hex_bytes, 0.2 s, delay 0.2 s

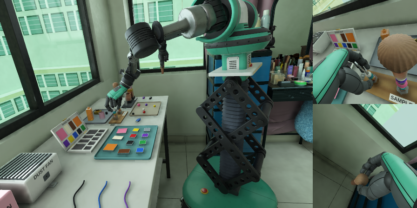R 28 207 1447, 1 100 2, 9 -2 100, 26, tips 14 25 124, 23 66 126, 6 66 125, -10 43 56, -22 42 51. L -255 338 920, -14 98 14, 83 4 56, 25, tips 15 -27 125, 24 -67 125, 7 -67 126, -10 -42 63, -21 -39 58. Base. Camera 414, -3 34 94, 100 8 0

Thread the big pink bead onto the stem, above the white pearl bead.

800800800800800800E0C80080080080080080080080080080080080080080080077397C7D08397D46F3BC580080080080080080080080080080780D804800800800800800800
